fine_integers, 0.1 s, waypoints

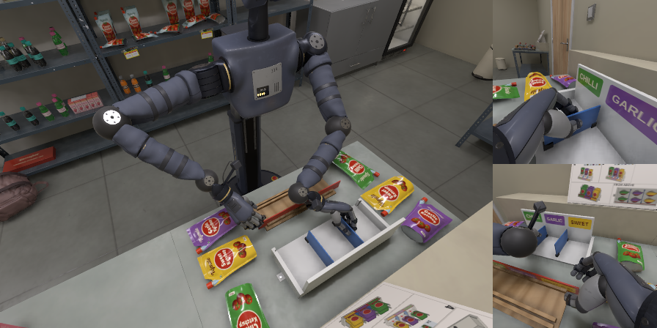R 445 -226 925, -2 58 -82, 100 3 0, 35, tips 15 22 124, 21 72 126, 4 72 125, -13 72 122, -28 74 109. L 639 28 880, 73 7 -68, -12 -97 -22, 0, tips 16 -41 124, 20 -55 125, 5 -52 126, -12 -48 121, -27 -51 110. Base. Camera 817 -421 1658, -61 27 -75, 45 89 -5
44528,-22594,92462,-18373,-18918,-5820,3474,1499,2199,12411,2086,7154,12554,439,7192,12496,-1286,7219,12162,-2755,7383,10887,63885,2778,87954,-27280,3034,-11644,0,1607,-4120,12402,1996,-5500,12487,506,-5184,12553,-1170,-4793,12098,-2719,-5086,10956,0,0,0

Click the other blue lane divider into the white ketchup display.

44769,-22566,92333,-18373,-18899,-5794,3459,1496,2207,12411,2076,7166,12524,441,7194,12493,-1284,7249,12208,-2747,7388,10884,63964,2824,86926,-27337,3080,-11490,0,2013,-7526,10599,1997,-3603,11687,507,-4284,12051,-1120,-4474,11958,-2797,-5171,10955,-3,-1,4
